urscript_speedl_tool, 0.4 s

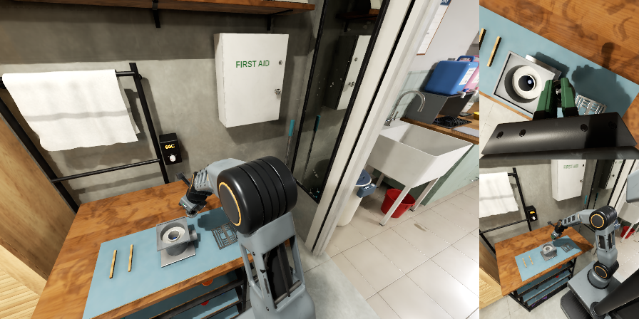R -199 548 495, -42 86 28, 53 -2 85, 11. Base. Camera 728, 0 55 84, 100 0 0

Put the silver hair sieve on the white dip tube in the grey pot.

speedl(in_tool([0.052, -0.173, -0.006, 0.05, 0.00, -0.09]), a=5)
rq_move(255)
set_base([0.000, 0.000, 0.000])
